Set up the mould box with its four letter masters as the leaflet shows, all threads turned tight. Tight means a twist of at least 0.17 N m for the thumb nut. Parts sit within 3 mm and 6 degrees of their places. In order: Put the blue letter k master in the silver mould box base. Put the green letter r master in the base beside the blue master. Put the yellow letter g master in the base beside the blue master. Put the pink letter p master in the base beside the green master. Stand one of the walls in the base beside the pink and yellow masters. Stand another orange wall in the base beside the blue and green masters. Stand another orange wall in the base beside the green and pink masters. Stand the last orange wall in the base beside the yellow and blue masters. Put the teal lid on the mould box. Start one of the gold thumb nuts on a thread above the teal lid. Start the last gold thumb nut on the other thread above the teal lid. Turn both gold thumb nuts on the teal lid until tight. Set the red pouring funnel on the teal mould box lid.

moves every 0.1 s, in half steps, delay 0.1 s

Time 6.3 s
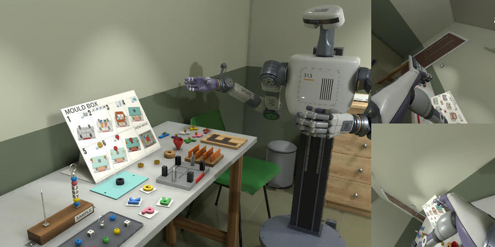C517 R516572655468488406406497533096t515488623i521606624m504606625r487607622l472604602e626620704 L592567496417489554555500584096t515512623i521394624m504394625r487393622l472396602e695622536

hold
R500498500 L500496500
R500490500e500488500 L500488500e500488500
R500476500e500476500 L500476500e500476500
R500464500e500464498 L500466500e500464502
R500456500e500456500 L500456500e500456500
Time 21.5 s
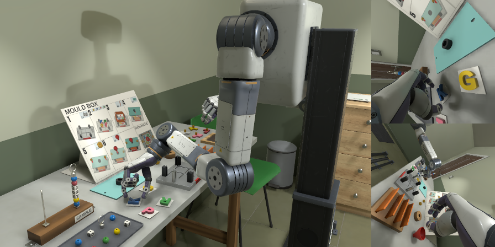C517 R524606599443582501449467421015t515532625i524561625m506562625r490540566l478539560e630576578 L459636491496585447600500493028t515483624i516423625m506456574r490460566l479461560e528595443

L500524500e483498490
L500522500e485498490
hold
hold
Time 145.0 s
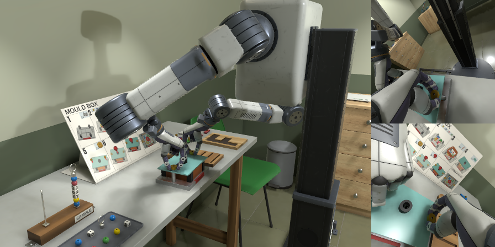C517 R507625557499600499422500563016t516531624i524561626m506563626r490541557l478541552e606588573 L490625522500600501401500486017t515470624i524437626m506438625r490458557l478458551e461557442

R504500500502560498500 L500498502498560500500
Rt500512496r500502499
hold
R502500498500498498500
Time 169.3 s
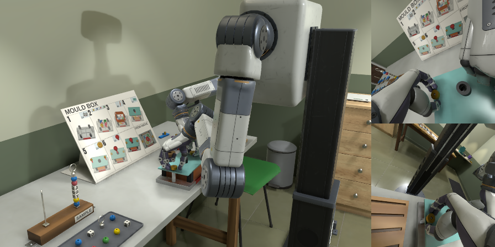C517 R508625557500600500557500417029t515525624i524569625m506568626r490540566l478539559e561559610 L490625523500600500599500485028t514474624i524432625m506432625r490460566l479461559e523594437

hold
Rt500504500i500495500m500494499 Lt501496500i500504500m500505500
R500500500500506500500 L500500502500504500500t501495500
R502500500500510500500t500504500i500495500m500495500 L502500504500510500500i500504500m500505500
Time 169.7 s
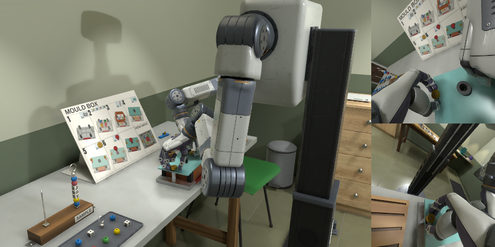C517 R508625557500600500557500418022t515527624i524565625m506564625r490540566l478539559e561559610 L490625522500600499599500484022t515472624i524435625m506435625r490460566l479461560e523594437

R504500500500514500500t500504500i500495500m500496500 L500500502500514500500t500496500i500504500m500505500
R502500500500514500500i500495500m500501500 L500500500500516500500t500501500i500504500m500501500
R500500500500516500500t501500500i500499500m500499500 L500500500500516500500i500504500
R500500500500518500500t502509497i499496498m500496498r500500499l501500499 L502500500500518500500t500491498i499502499m500505498l500500499
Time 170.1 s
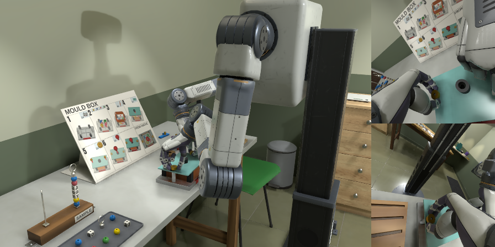C517 R508625557500600500550500413019t514528625i524562626m506563625r490540566l478539559e563559611 L490625523500600499597500476020t515472625i524437625m506437626r490460566l479461560e521593435

R502500500500542500500t503517495i498492497m500491497r500500497l501500497 L502500500500540500500t501481494i499506497m500509496r500500497l501500497
R502500500500570500500t502515495i498493497m500493497 L502500500500568500500t501480494i499507497m500509496e431472438
R502500500500588502500t503517495i498492497m499493497r500500497 L500500500502588500500m500510496r500500497l501499497
R502500500500592502500t503519494i499491497m499492496r500500497l501501498 L498500500502592498500t501480494i498508498m499511496r500500497l501499497
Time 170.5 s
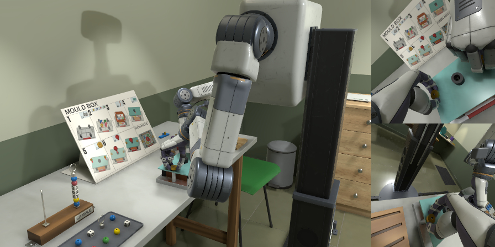C517 R508625557501600501518500402016t514530624i523562625m507561625r490540563l479539557e570559613 L490625523499600499584500445016t516469624i524438625m506437625r490460563l479461557e514591429

R502500500500594502500t504521493i499489497m499490496l501501498 L500500500500594498500t501478492i498509497m499512495
R502500500498588500500t504524491i498488496r500500497l500500498 L500500500500588498500t502475491i498511497m499513495r500500497l500500498
R502498500498560500500t505523492r500500497l500500498e547494508 L498500500500560500500r500499497l500500498
R502498498500528500500m500489495l500500498 Lt501476491l500500498
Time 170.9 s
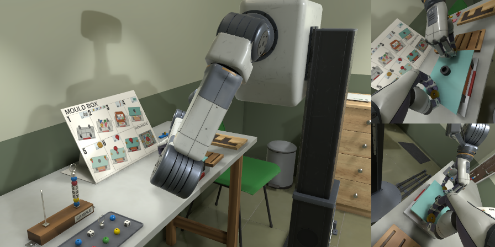C517 R508625557501600500459500409015t514531623i524561625m505561625r490540560l479540554e585559615 L490625523500600499537499407016t517469624i524438625m506438625r490460560l479460554e495580418

R500498498500506502500r500501498l500501498 Lt499478492i498510497m500511495r500499497l500499498
L500500500502500498500t498482493i499508497m500509496
Lt498479493i499509497m500510496r500499498l500499499
Rr499501499l500501499 Lt498477491i499510496m500511495l500499499
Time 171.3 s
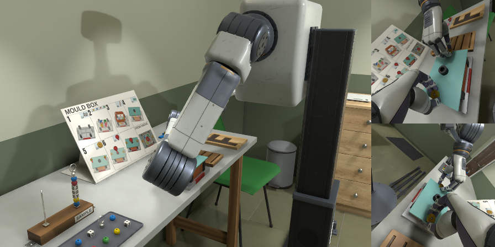C517 R508625557500600500453500412015t514531624i524561625m506561625r490541558l479541552e588559615 L490625523500600500532500405016t517469624i524438625m506438625r490459557l479459552e491578417

Lt499475491m500512495r499499499
R502500498500518500500 L500500500498518500500r499499499
R502500498502556498500r500501499e548522481 L500500500498556500500t499478492i498509497m500511495
R502500498500588498500 L500500500500588500500t498482494i498506498m500509496
